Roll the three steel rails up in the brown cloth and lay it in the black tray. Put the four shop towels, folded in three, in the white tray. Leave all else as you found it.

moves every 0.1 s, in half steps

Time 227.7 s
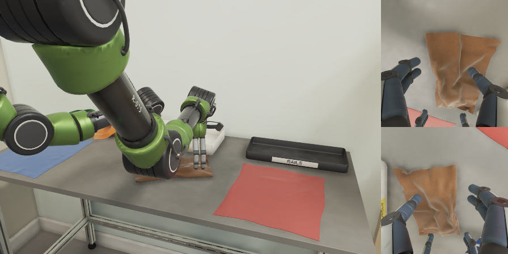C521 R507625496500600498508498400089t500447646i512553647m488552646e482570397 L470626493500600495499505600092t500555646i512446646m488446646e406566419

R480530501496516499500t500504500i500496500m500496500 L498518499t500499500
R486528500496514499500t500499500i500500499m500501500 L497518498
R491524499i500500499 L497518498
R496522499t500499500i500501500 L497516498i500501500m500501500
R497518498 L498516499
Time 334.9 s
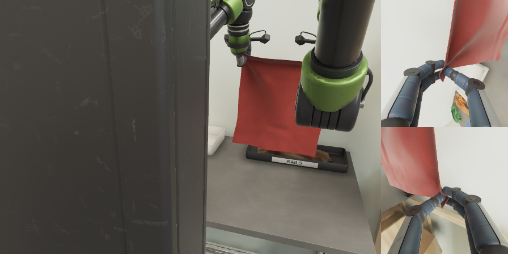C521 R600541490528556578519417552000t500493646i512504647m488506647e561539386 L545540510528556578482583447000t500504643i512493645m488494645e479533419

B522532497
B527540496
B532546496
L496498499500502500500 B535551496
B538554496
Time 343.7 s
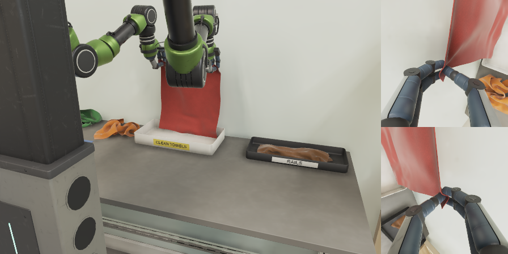C521 R526560570529563572524423559000t500494646i512504647m488506648e500540459 L471560592529563572476577441000t500504643i512493645m488494645e414539494

R502516501 L502518501
R501518498 L499518497
R499518494 L498518496m500509496
R497518491 L497518491
R495518487 L495518487
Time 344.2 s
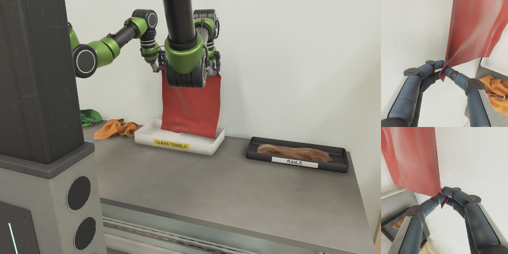C521 R527564570529564571524423560000t500494646i512504647m488506648e500540459 L471564592529564571476577441000t500504643i512493645m488494645e414540493

R494518484 L494518484
R494518481499500502500 L491518482497500501500
R492518477 L490518479
R490516476 L490516476
R489516473 L489516473
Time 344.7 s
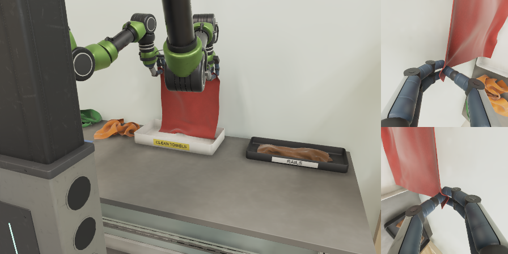C521 R525567567528565571524424560000t500494646i512504647m488506648e499542456 L470567589529565571475576440000t500504643i512493645m488494645e413541490

R489516470497500501500 L488516472499500502500
R489516470 L486516471
R488516472 L488514472
R489518473 L489516473497500501500
R490516476499500502500 L490516476
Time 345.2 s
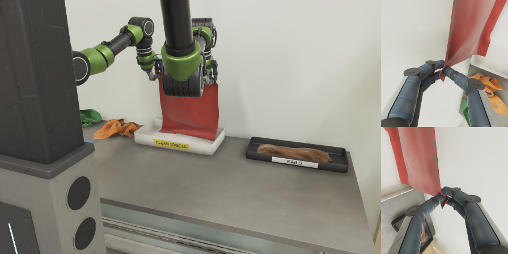C521 R523571562528566570524425561000t500494646i512504647m488506647e498544451 L468571584528566570475576440000t500504643i512493645m488494645e410544486

R492516477 L492516477
R490516479 L490518479
R492516480497500501500 L492516480
R492514480 L491514482499500502500
R494514481 L493514483
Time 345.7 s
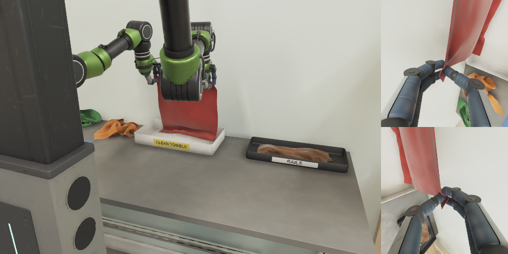C521 R522574558528567569525425562000t500494646i512504647m488506647e497546447 L467574580528566569475575439000t500504643i512493645m488494645e408545483

R494514484 L491514484
hold
R497504493 L496504492
hold
hold
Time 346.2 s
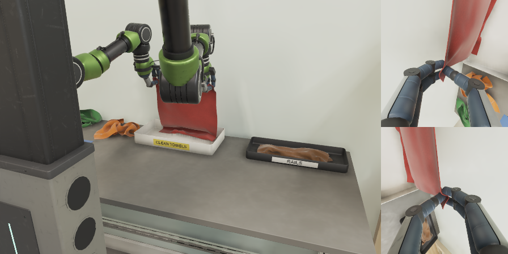C521 R521576556528567569525426562000t500494646i512504647m488506647e496546446 L466576578528567569474574438000t500504643i512493645m488494645e407546481

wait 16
R499490497 L499490497
R498484496 L498484496
R497476493 L496476495501500498500
R497474491503500499500 L496472492
R495472489 L495472489
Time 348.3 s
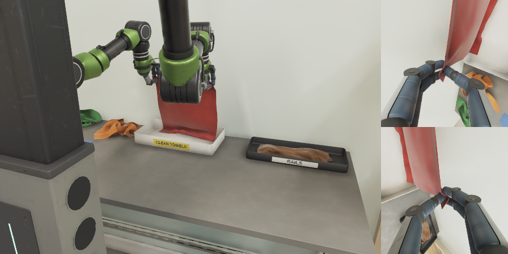C521 R521573556528567569525426562000t500494646i512504647m488506647e496546446 L466573578528566569475575439000t500504643i512493645m488494645e407546481

R495472487 L495472487501498498500
R494474484 L495474487
R493476483501500498500 L493476483
R493478478 L492478480501500498500
R490480476504500498500 L488480475503500499500
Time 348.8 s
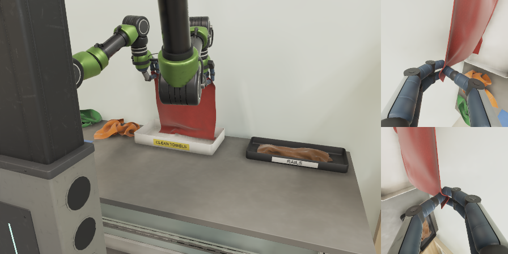C521 R520569553528566570525425561000t500494646i512504647m488506647e496547444 L465569575528566570476575439000t500504643i512493645m488494645e407547480

R489484470 L488484472504500498500
R488488468 L487488469
R487492466 L486492468
R487496469 L486496468
R489500470 L487500469
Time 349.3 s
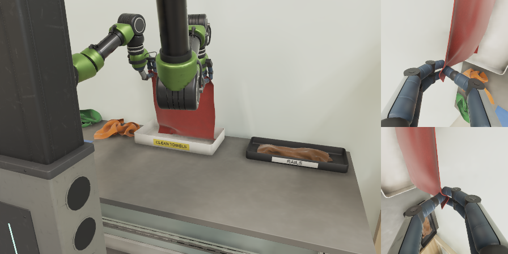C521 R517567548528565571524424560000t500494646i512504647m488506647e495549439 L462567570529565571476576440000t500504643i512493645m488494645e404548475

R489504470 L489504470
R489504473 L489504473
R490508476 L490508476
R492510480 L490510479
R493512483 L493512483
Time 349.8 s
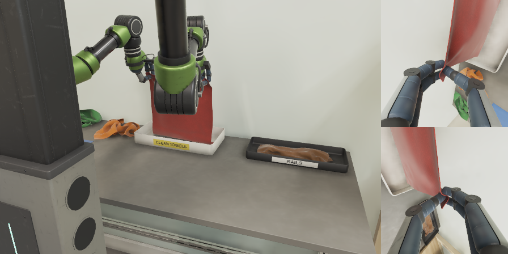C521 R516568543528565571524424560000t500494646i512504647m488506647e494550434 L461568566529565571476576440000t500504643i512493645m488494645e401550471

R494514484 L493514485
R495514487 L494514488
R497510491 L496510492
hold
L498502496
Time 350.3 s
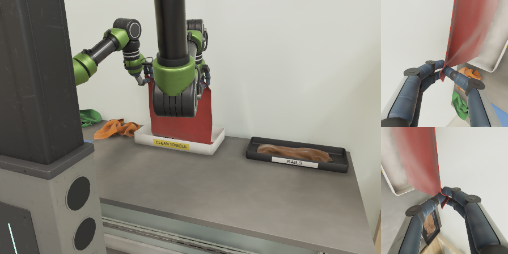C521 R515570541528565571524424560000t500494646i512504647m488506647e493550431 L460570563529565571476576440000t500504643i512493645m488494645e400550469

hold
hold
hold
hold
hold
R501498496
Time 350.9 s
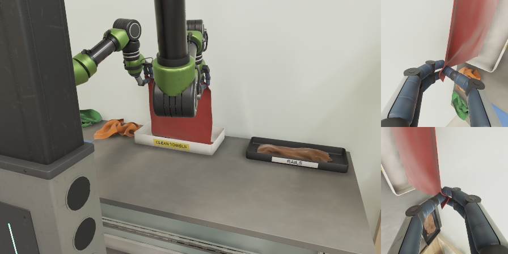C521 R515570541528565571524424560000t500494646i512504647m488506647e493550431 L460571563529565571476576440000t500504643i512493645m488494645e400550469

hold
hold
hold
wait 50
R501492498 L498490499
R500484500 L500484500
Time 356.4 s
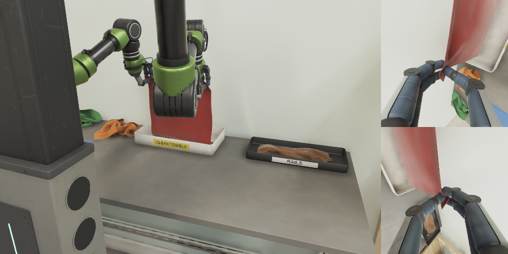C521 R515570541528565571524424560000t500494646i512504647m488506647e493550431 L460570563529565571476576440000t500504643i512493645m488494645e400550469

R502476501 L499476502
R502472504 L501472503
R503470507501500498500 L501470506
R503470509 L504470508
R505472511 L505472511502500501500
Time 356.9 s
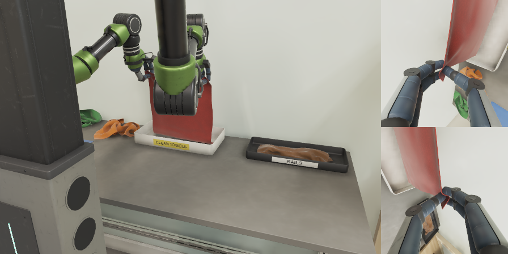C521 R515566542529564571524423560000t500494646i512504647m488506647e494550434 L460566564529565571476576440000t500504643i512493645m488494645e401550471

R505476513 L504474512
R506478516 L506478516
R506480519503500499500 L506480519
R510482524 L508484523
R512484528 L511484527503500499500
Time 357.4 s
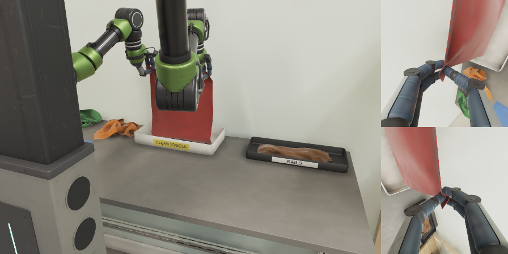C521 R516562545529564571524423559000t500494646i512504647m488506647e494549438 L461562567528564571476577440000t500504643i512493645m488494645e404549475

R514486532 L513486534
R515490535 L514488536
R515490535503500499500 L515490537501500498500
R515494535 L515494535
R516494533 L513494534
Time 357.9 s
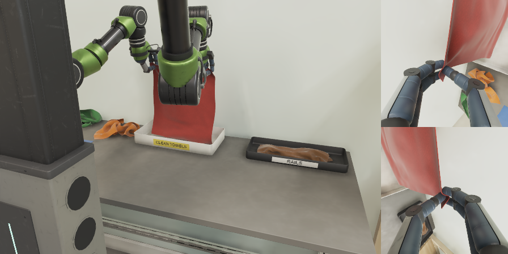C521 R519560553529563572524422558000t500494646i512504647m488506647e496547445 L464560575529563572476577441000t500504643i512493645m488494645e407546481

R516496533500500500500 L513496534
R514498532 L512498532
R514498532 L512498532
R513500531 L512500532
R511500530 L511500530499500502500
